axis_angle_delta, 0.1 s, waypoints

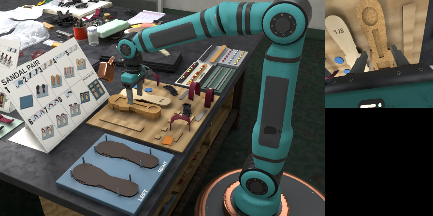R 599 -16 84, 0 0 -100, 1 100 0, 63. Camera -10 988 805, 36 -75 -55, -90 -43 -1

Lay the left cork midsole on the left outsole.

position: 0.2 0.1 -2.9; rotation: 0.77 0.36 -0.52 0.4
